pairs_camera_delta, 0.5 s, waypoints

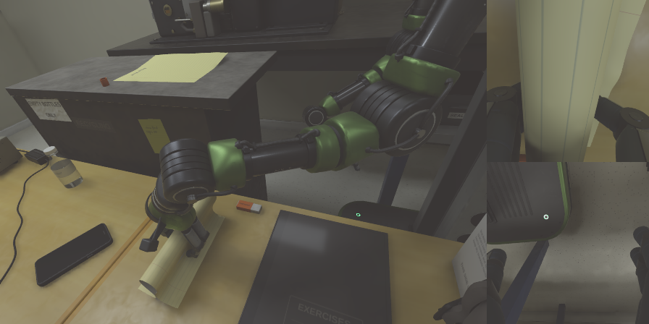R 365 14 950, 25 75 61, -88 -9 47, 126, tips 0 -75 146, 12 74 147, -12 74 147. L -117 179 514, 13 78 61, -92 -14 37, 2, tips 0 9 142, 12 -10 144, -12 -10 144. Camera 1219, -13 -79 -60

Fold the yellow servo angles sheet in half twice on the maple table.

R: position x=+0 y=+0 z=+0 | L: position x=-1 y=-1 z=+0 grip=+1 thumb thumb_x=+0 thumb_y=+1 thumb_z=+2 index index_x=+0 index_y=+0 index_z=+1 middle middle_x=+0 middle_y=+0 middle_z=+1
